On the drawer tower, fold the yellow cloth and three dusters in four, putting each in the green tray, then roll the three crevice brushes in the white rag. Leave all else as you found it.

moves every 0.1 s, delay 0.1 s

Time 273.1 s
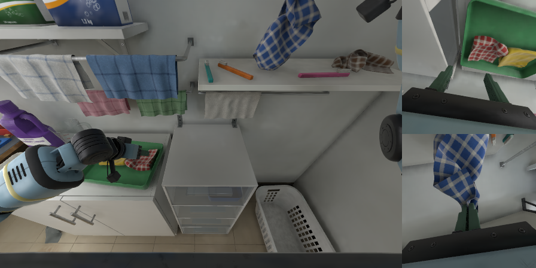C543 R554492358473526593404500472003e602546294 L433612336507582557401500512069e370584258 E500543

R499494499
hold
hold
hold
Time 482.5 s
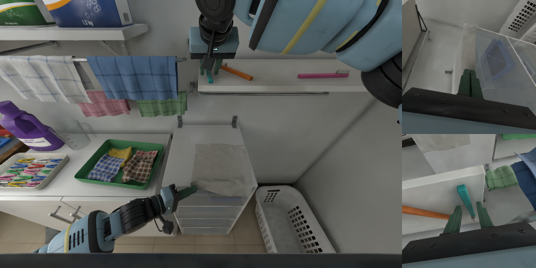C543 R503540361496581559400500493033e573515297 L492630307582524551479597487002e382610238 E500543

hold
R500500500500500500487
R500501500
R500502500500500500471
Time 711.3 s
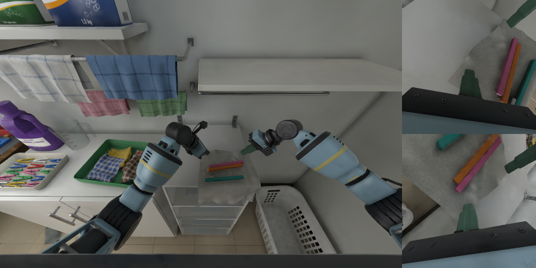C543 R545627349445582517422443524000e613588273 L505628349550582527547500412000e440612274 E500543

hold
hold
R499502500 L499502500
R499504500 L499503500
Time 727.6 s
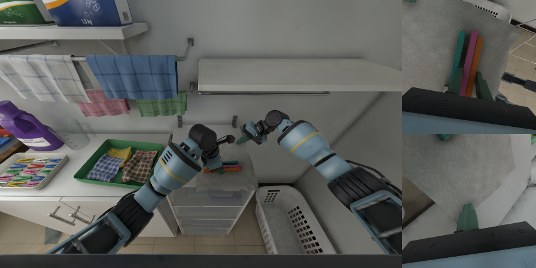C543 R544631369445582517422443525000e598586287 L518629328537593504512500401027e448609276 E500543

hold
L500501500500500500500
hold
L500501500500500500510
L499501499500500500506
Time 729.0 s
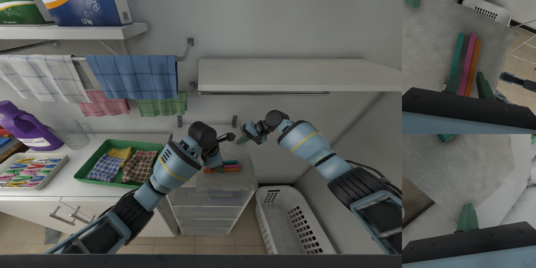C543 R544631369445582517422443525000e598586287 L518626328537593505512500401040e449608277 E500543

L501497503
L501499504500500500516
L501500506
L501501507
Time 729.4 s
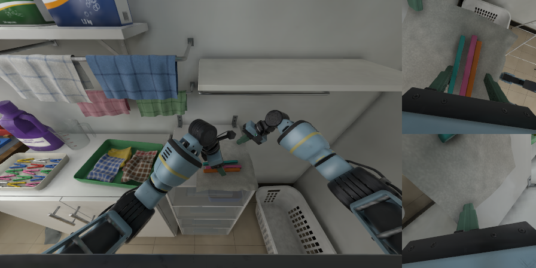C543 R544631369445582517422443525000e598586287 L519625330537593505512500401070e449607278 E500543

L501502506
L500503503
L500506502
L500509501
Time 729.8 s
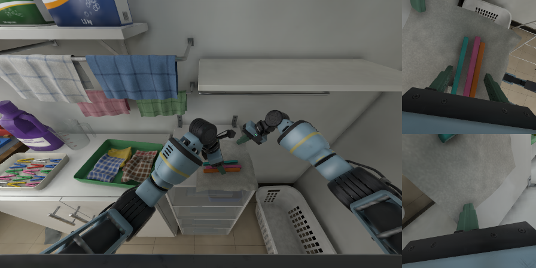C543 R544631369445582517422443525000e598586287 L519625332537593505512500401070e450606279 E500543

L500509500
L500508500
L500506500
L500505500
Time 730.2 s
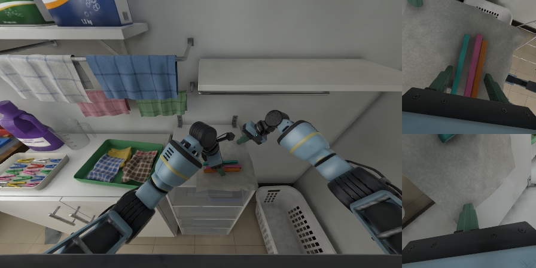C543 R544631369445582517422443525000e598586287 L519629332537593505512500401070e450607278 E500543

hold
hold
hold
L500500501500500500490
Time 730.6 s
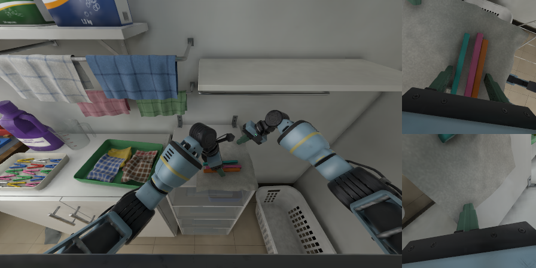C543 R544631369445582517422443525000e598586287 L519630332537593505512500401070e449607277 E500543

L500500501499500501484
hold
L501499500500501500495
L501500499
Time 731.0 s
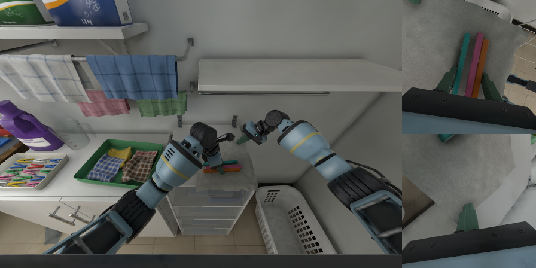C543 R544631369445582517422443525000e598586287 L519630332537593504512499401049e450607278 E500543

L500500498500500500495
L500500498
L500500498500500500495
L501501497
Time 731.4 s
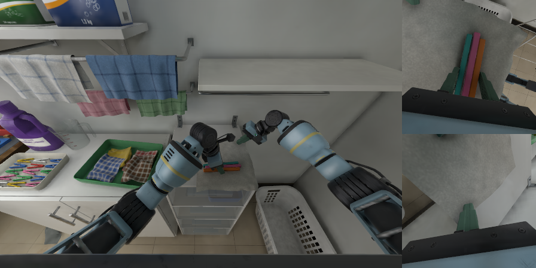C543 R544631369445582517422443525000e598586287 L519630331537593504511500401040e450607278 E500543

L500501497
hold
hold
L500501500500500500494
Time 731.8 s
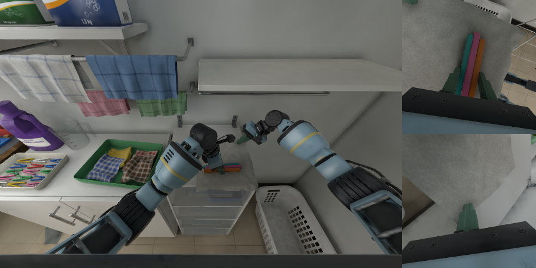C543 R544631369445582517422443525000e598586287 L519630330537593504511500401040e450608277 E500543

hold
hold
hold
L500501500500500500505
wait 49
L501499501
L501497501
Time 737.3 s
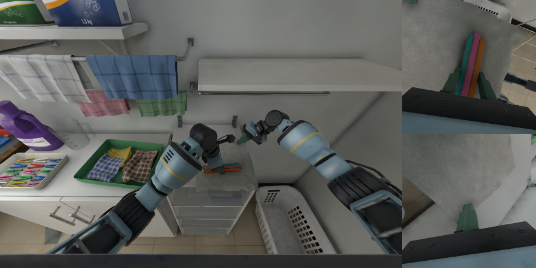C543 R544631369445582517422443525000e597586287 L519630330537593504511500401039e449608277 E500543

L502496501
L504496501500501500500
L506497501500504500500
L507499501500505500500
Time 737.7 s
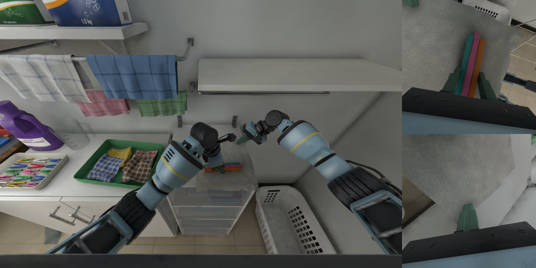C543 R544631369445582517422443525000e598586287 L520628330537593504511500401039e450607277 E500543

L507501502500505500500
L506501501500505500500
L504502501
L503503501500502499500
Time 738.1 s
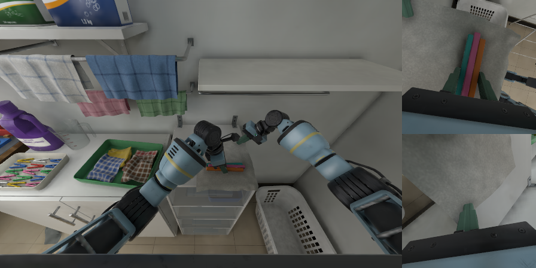C543 R544631369445582517422443525000e598586287 L523628331537593501503500400039e452605279 E500543

L501503500
L500503500500500500510
L500502500500500500505
L500501500500500500505
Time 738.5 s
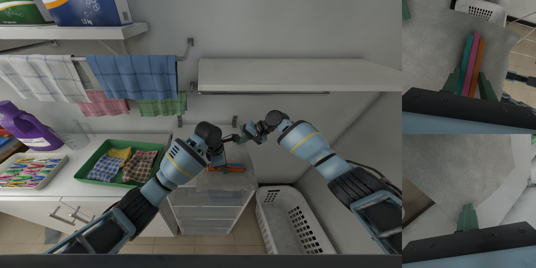C543 R544631369445582517422443525000e598586287 L523630331538593500501500400047e453605279 E500543

Le497498502
hold
hold
hold
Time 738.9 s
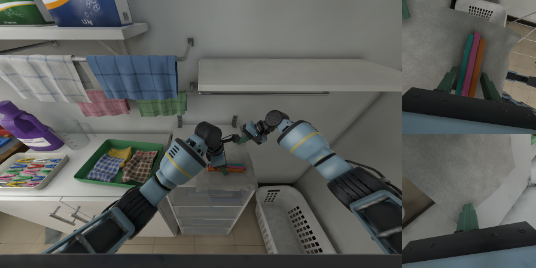C543 R544631370445582517422443525000e597586287 L523630331538593501501500400052e452605279 E500543

hold
R501495499500500500510 L499492501
R502489498500500500509 L498484500
R503484497500499501500 L497480500501501499500
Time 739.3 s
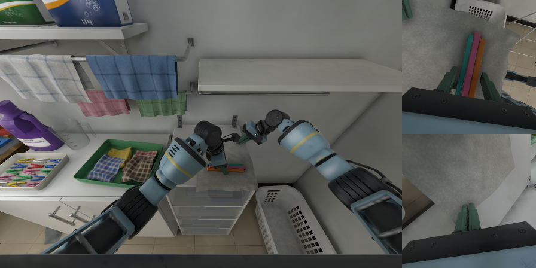C543 R544630369445582517422443525009e598586286 L523628331538593500501500400052e452605279 E500543

R504485494501499503500 L494482499503502497496
R507487489502498505500 L488485496505503495500
R509491483502497507505 L484488493507504493496
R511492477501497508500 L480490490509505492500
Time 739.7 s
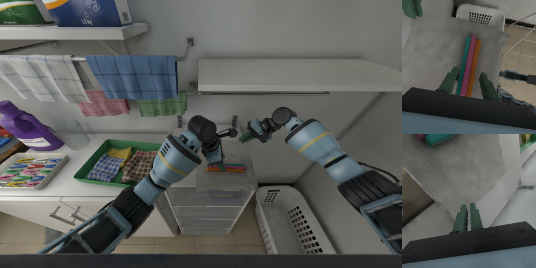C543 R547624366441579517425438522008e602585284 L519620330543590504498506400046e449605280 E500543

R512493473502497508507 L476492487509506492500
R513494470502497508500 L474494485508506492500
R512495469502497508503 L474494485508505492495
R511496470502497508500 L476496485508505492500
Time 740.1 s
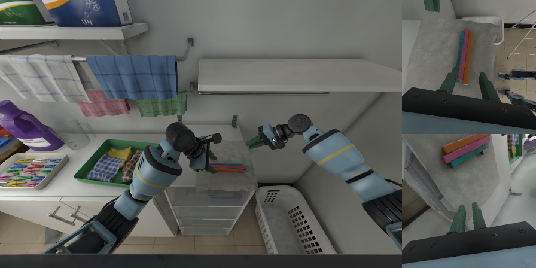C543 R552621354431571517432429517019e613589274 L509617324554583513492520402041e437613273 E500543

R511498471502497508500 L478497485508505492500e470514478
R509499474502497507500 L482499487509505493500
R507500478501497507503e514500479 L486500488510505494497
R505501480501497508500 L489501489510504495500
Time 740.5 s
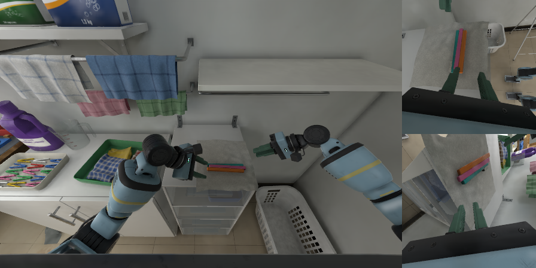C543 R556619342423562516439422512022e621591261 L500615318563575519488534407038e425619263 E500543

R505503481501497508500 L490502490511504496500
R504504481501497507500 L490504489512504497500
R504504483501498507500 L490505489512503497496
R504505483501498507500 L491506489512503497500
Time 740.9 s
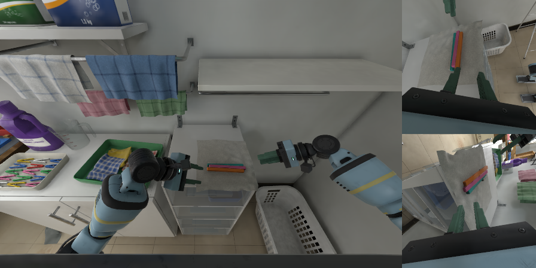C543 R558620334416553514448415509022e626591253 L496616313569567527484550415034e416623253 E500543

R504506483501497507503 L492506489512503497500
R504506484501497507500 L492506490512503497500
R504507485501498507504 L492507490512504497497
R503507485501498507500 L493507491512504497500
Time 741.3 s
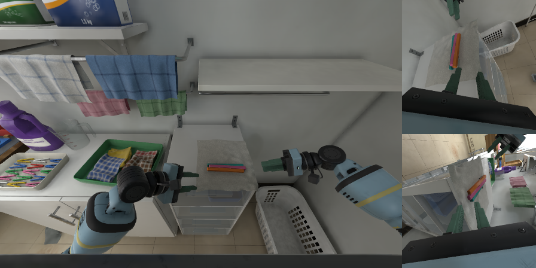C543 R560623327411544511457410506026e627593247 L492619308573559536483565426031e409625241 E500543

R502506486501498508500 L494507491512503497500
R502506486501498508500 L495507493512503497500
R502506487501497507500 L496508494512503497497
R501506488501497507503 L496507495512503497500
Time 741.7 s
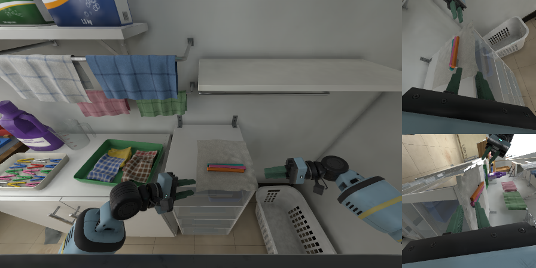C543 R562625321406533509467406503026e627596241 L490622305577549541482578440028e402625230 E500543

R500505489501498507500 L497506496512503497500
R499505489500498506500 L498506497512503499500
R500504489500498505500 L499506498512502501497
R499504490500499505500 L499506499512502501500
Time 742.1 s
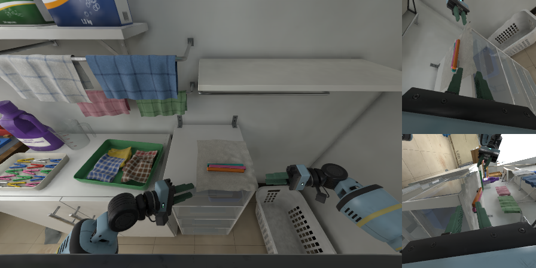C543 R562627316403524506476403502029e626599238 L489624303580539546482588456025e397623222 E500543

R498504490500499506500 L499505499513502501500
R497504490501498506500 L499505499513501502500
R497504491501498505500 L499506499512501502497
R497503492500499505500e498503497 L499506499512502501500
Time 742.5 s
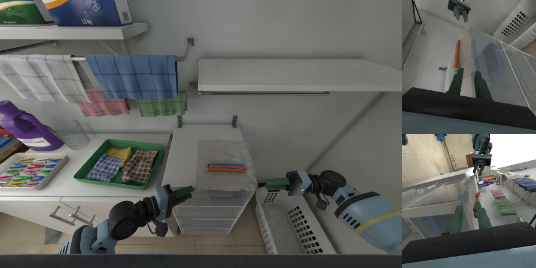C543 R561629311401516505484401500029e624602235 L489626302580532550479594474022e394621219 E500543

R497503492500499505500 L499505499513502501500
R496503493500499505500 L499505500512501502500
R496503494500499505500 L499505499510501502500
R497502496500499504500 L499503500509501501500
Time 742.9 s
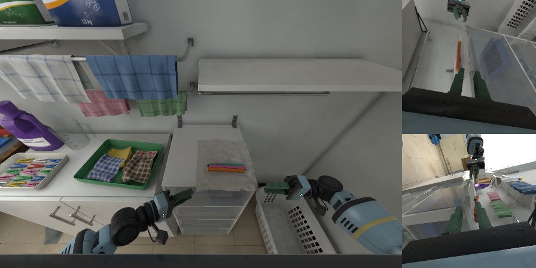C543 R559630308400509503491400500029e623604233 L489629302581525553476597492022e390619218 E500543

R498502497 L500503500507501500497
R498501499500499501500 L500502500503500500497
hold
R500500500 L500499500500500500500
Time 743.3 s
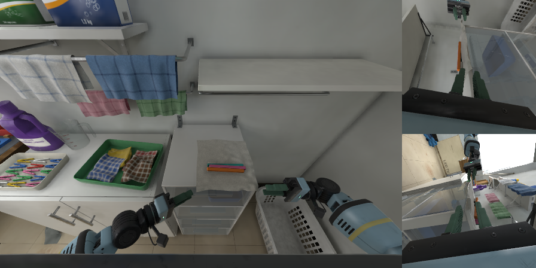C543 R558631307400505502495400500029e622605233 L488630302581521555475597500019e388618219 E500543

hold
L500500500
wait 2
L502500500499500500500
R499500500 L504500500498500499500
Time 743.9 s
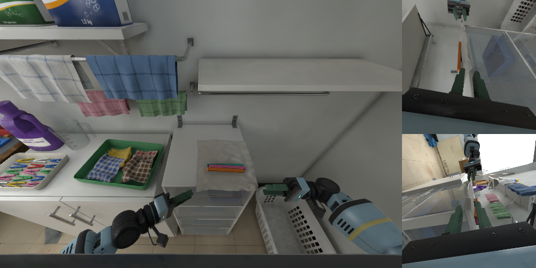C543 R559631307400506502494400500029e621605233 L488630302581521554475597500019e388618219 E500543

R498500500 L506500499498500498500
R498500500 L506501499498499498500
R498499500 L505501499497499498500
R497499500 L505501500497499499500
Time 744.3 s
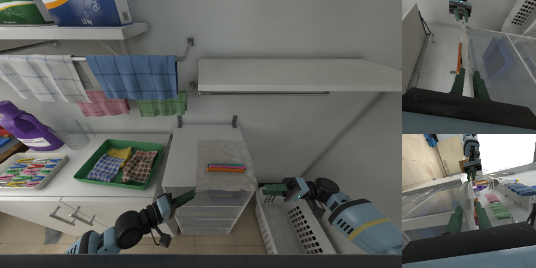C543 R558631307400506502494400500029e621606233 L491630302581520555478597497019e390619219 E500543

R497500500500501500500 L506500500497500499500
R497500500 L506500500497500498500
R497500500 L506501500497499498500
R496500500 L506501499497499498500
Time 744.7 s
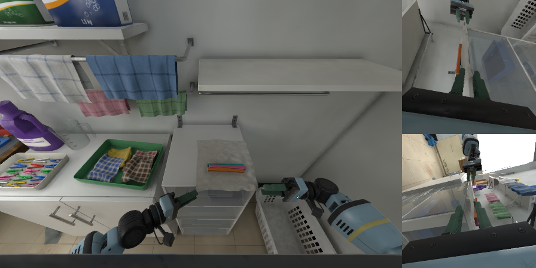C543 R557631307400506503494400500029e621606233 L493630302581521554480598492019e394621218 E500543

R496500500 L506500500497499498500
R496499501 L506500500
R496500501 L506501500499500499500
R496500500 L506501501499500499500
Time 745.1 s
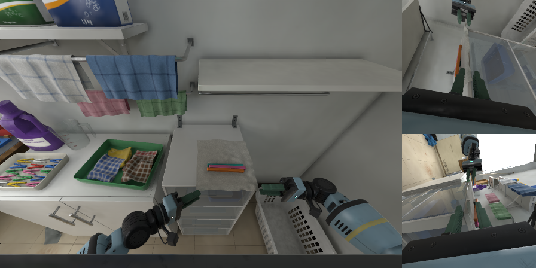C543 R555631307400506503494400500029e621606233 L496630302581521554482598488019e398623217 E500543

R496500500 L506500501499500499500
R496500500 L505500501
R495500500 L504500503
R494500500 L503500504
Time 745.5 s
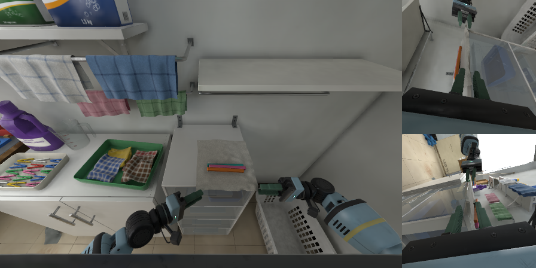C543 R553631307400506503494400500029e620607233 L498630302582521554484598487019e400625217 E500543

R494501500 L503501504
R494501500 L502501504
R494500500 L501500504
R494500500 L500500504
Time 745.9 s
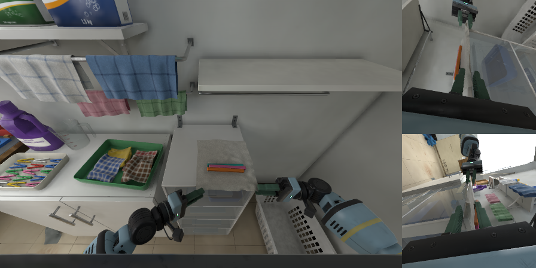C543 R550631307400505503495400500029e619608233 L499631304582521554484598487019e401625219 E500543

R495501500 L499500505
R495500501 L499500506
R495500501 L499500506
R495500500 L499500505
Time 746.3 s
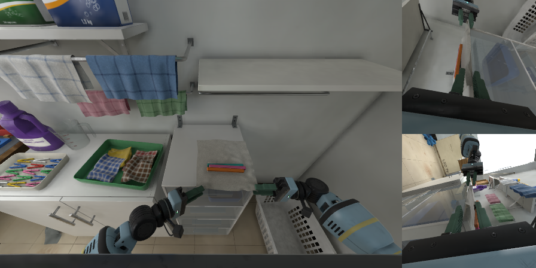C543 R548631308400505502495400500029e619608233 L499630306582521554484598487019e401625221 E500543

hold
hold
hold
L499500499
L499499498
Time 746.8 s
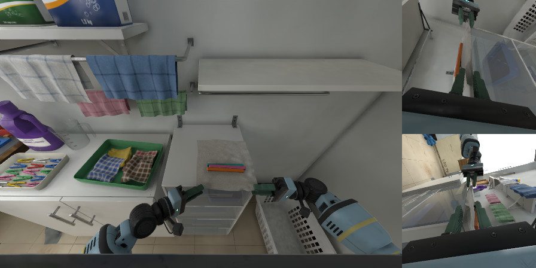C543 R547631307400505503495400500029e618609233 L499631307582521554484598487019e401625222 E500543

L499499497
L500499496499499500500
L500499496
L500497496
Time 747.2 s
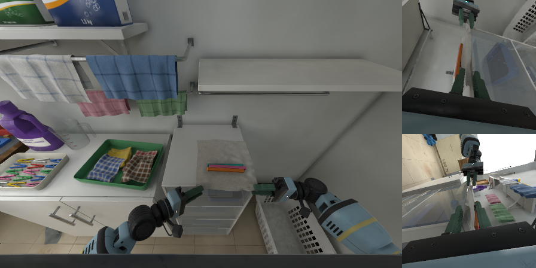C543 R547631307400505503495400500029e618609233 L498630306581521554484598486019e401625220 E500543

L500496497
L500497498
L500498498
L500498498
